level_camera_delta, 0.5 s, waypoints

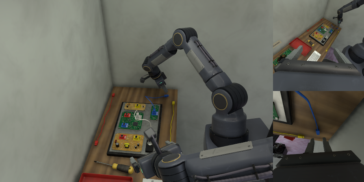R 126 934 1231, 42 90 12, -24 -1 97, 29. L 11 612 487, -23 61 76, 92 -13 38, 110. Base. Camera 1778, -3 61 79, 100 5 0

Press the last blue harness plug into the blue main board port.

R499506500499500497500 L500500500 B500500500
